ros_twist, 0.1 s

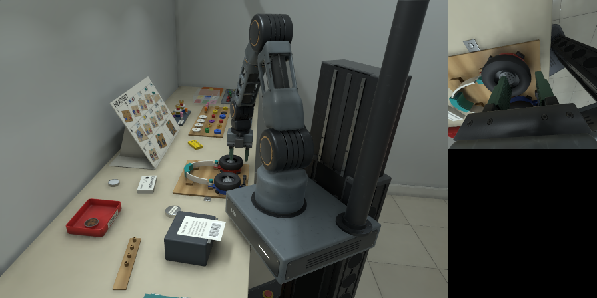R 8 -343 62, 0 1 -100, -86 51 0, 46. Base. Camera 532 601 621, -39 -81 -44, -91 42 3

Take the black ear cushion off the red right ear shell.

twist: {linear: {x: -0.002, y: 0.001, z: -0.041}, angular: {x: 0.00, y: 0.00, z: 0.00}}
gripper: {position: 0.046}
cmd_vel: {linear: {x: 0.000, y: 0.000}, angular: {z: 0.00}}
